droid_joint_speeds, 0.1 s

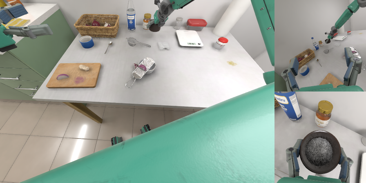R joints 119 18 11 67 128 12 35, 782 -404 866, 68 -7 -73, -10 -100 0, 93. L joints 142 50 31 125 101 -24 0, 515 145 1076, 53 -84 -7, -84 -52 -13, 116. Torso joints 211. Base. Camera 108 -23 1198, 48 -17 -86, -34 -94 0

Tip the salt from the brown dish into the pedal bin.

[0.63, -0.35, -0.59, 0.90, -0.01, -0.41, 0.58, 0.28, 0.00, 0.00, 0.00, 0.00, 0.00, 0.00, 0.00, 0.00, 0.000, 0.000, 0.000, 0.00]
